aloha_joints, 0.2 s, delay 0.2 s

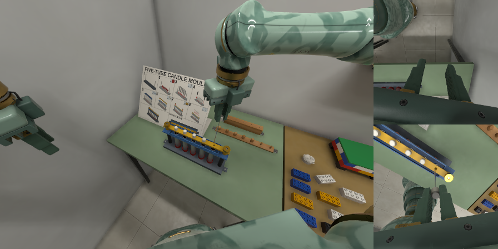R joints 120 45 -98 120 144 -111 105, 390 -177 1111, 0 -3 -100, 9 -100 3, 13. L joints 97 64 -70 124 154 -137 -120, 379 283 1118, 0 1 -100, 80 59 0, 35. Torso joints 343. Base. Camera 141 -16 1378, 66 -14 -74, -21 -98 0
[1.700, 1.110, -1.216, 2.156, 2.687, -2.395, -2.093, 0.32, 2.087, 0.780, -1.709, 2.101, 2.511, -1.934, 1.831, 0.12, 0.343, 0.000, 0.000, 0.000]

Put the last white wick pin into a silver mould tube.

[1.700, 1.110, -1.216, 2.155, 2.687, -2.395, -2.093, 0.32, 2.006, 0.792, -1.724, 2.139, 2.397, -1.879, 1.829, 0.09, 0.343, 0.000, 0.000, 0.000]
